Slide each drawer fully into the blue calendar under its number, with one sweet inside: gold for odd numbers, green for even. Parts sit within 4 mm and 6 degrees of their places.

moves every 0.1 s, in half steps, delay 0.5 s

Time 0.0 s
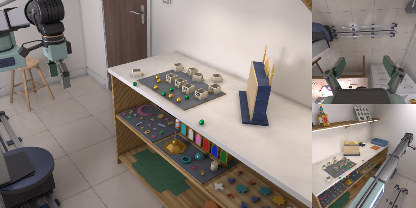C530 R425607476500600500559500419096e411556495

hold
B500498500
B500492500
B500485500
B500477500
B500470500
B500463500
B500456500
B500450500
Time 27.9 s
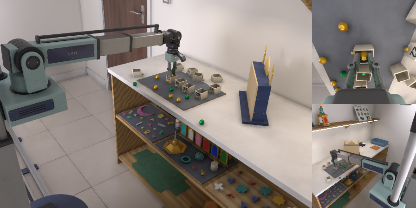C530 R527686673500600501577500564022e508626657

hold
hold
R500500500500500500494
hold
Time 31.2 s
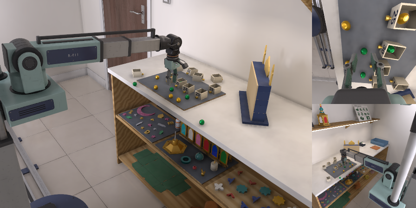C530 R525684640500600500570500571038e504625626

hold
R500500500500500500481
hold
hold
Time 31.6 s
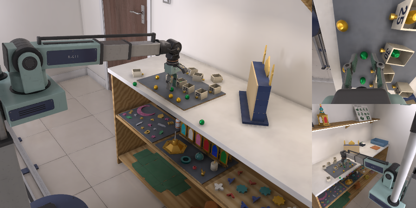C530 R525690640500600500570500571038e504630626

hold
hold
hold
R502482500500500500496
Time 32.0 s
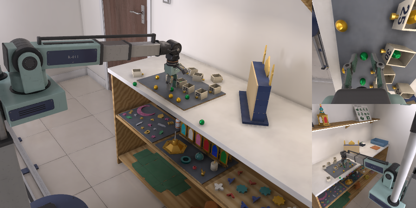C530 R525691640500600500570500571035e504631626

R506464498
R530438497
R558426496
R592440497
R610466495
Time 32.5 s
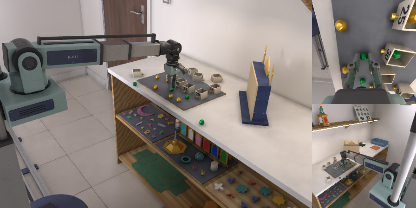C530 R525691640500600500570500571022e504631626

R602488495
R578498496
R542500497
R518500499
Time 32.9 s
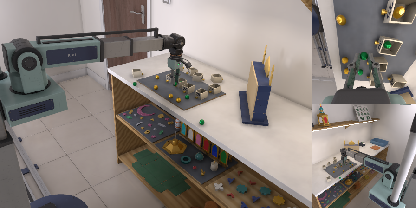C530 R531680639500600500570500571022e508623626

hold
hold
R500514502
R500530502
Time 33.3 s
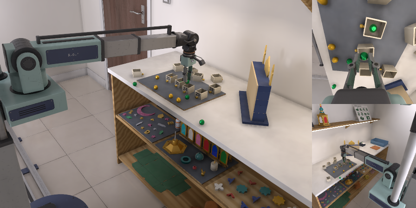C530 R547678639500600500570500571022e525619627

R500542500
R500546500
R500540500
R500532500
R500522500
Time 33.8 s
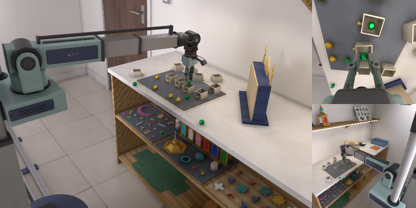C530 R549679639500600500570500571022e527621627

R500514500
hold
R500504500500500500510
R500500500500500500504
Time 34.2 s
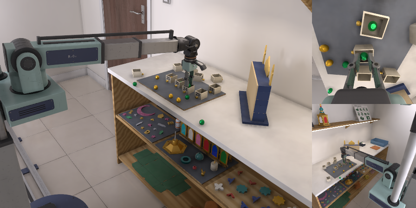C530 R549686639500600500570500571022e527627627

R500500500
hold
hold
hold
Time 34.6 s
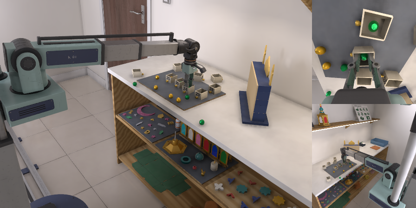C530 R549689639500600500570500571022e527629627

R500500500500500500495
hold
hold
hold
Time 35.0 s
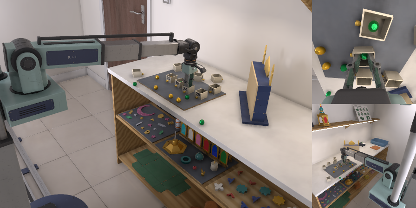C530 R549689639500600500570500571025e527629627

R500482500
R498464496500502500500
R495442474500510500500
R492436446500520500500
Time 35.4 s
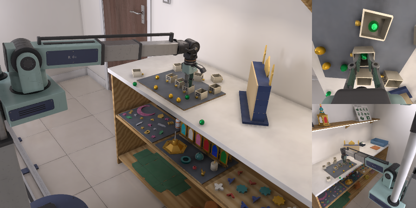C530 R549689639500600500570500571020e527629627

R489456414500530500500
R485488395500536500518
R485510403500534500500
R488514428500526500500
R493508460500516500500
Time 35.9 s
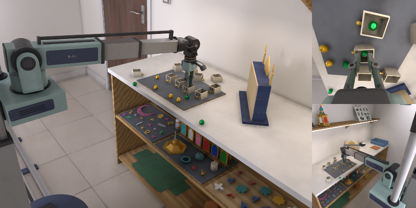C530 R548684638500600500571500570020e527625626

hold
hold
hold
hold
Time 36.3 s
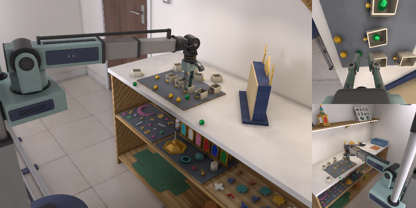C530 R546679622500600500583500556029e524621611

hold
R500514500
R500528500
R500542500
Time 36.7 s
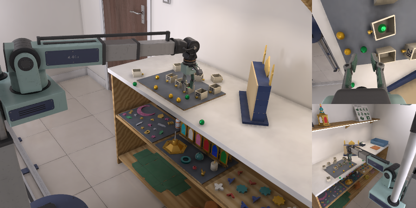C530 R545680617500600500587500550038e523621607

R500546500
R500542500
R500532500
R500520500
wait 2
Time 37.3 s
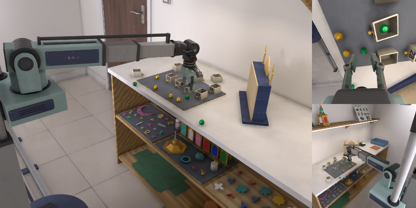C530 R545685617500600500587500550038e523627607

R500502500
R500502500500500500481
hold
hold
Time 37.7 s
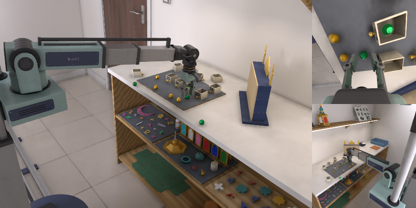C530 R545690617500600500587500550038e523630607

hold
hold
R500500500500500500496
hold
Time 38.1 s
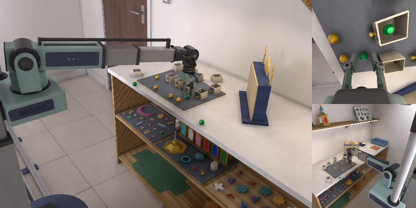C530 R545691617500600500587500550037e523631607

hold
R500484500
R500464502
R502434512
R505414530498500502500
R512424564
R519450597496500504500
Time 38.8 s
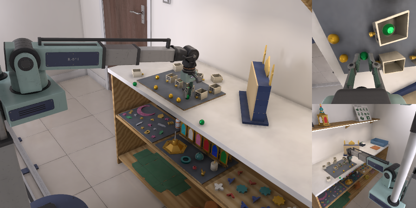C530 R545691617500600500587500550022e523631607

R524480619496500506500
R526496629496500506500
R528504631498500506500
R526506631498500506500
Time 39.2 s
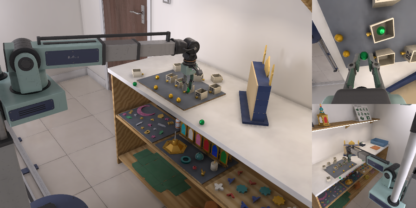C530 R546679620500600500587500550022e523623608

R526508631498500506500
R526508631496502504500
R526508631496502504500
R526508631498500504500
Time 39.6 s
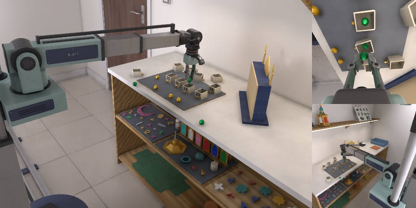C530 R550675640497600497587504550022e529617626

R526508631498500506500
R526508629498500506500
R524506629496500506500
R524506621
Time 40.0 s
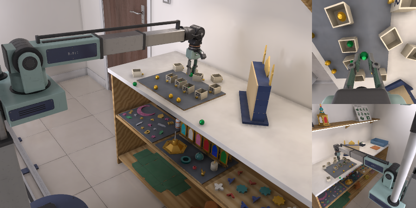C530 R555677665493600495587508549022e538619654

R519504599498500504500
R514504568
R507502538
hold
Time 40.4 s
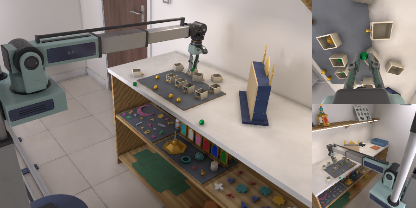C530 R560678688490599493586512549022e546621676

hold
hold
R500514498
R498528498
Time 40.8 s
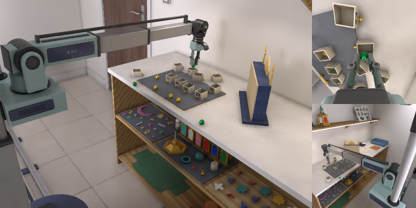C530 R562679701488599492586514549022e550621690

R496542496
R494546496
R494542496
R496532498
R498520498
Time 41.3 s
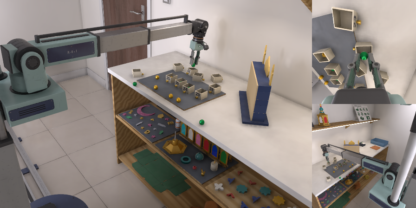C530 R562679702488599492586514549022e550622691

R498512498
R498508498
R500504500500500500510
R500502500500500500504
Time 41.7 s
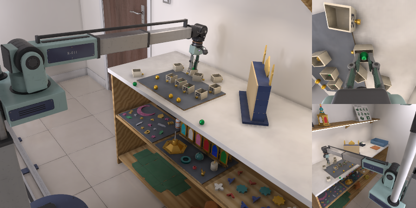C530 R561687701488599492586514549022e549628690

hold
hold
R500500500498500500494
hold
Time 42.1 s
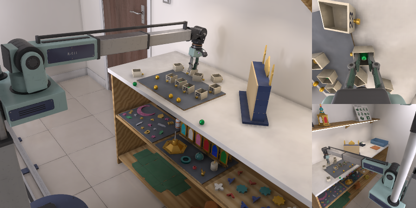C530 R561690701488599492586514549022e549631690

hold
hold
hold
R502484502
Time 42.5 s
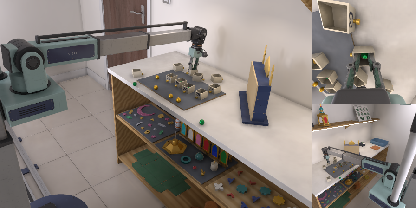C530 R561690701488599492586514549025e549631690

R502464500
R496438484502500500500
R487426460502498498500
R470440427504494496500
R455470401504492496518
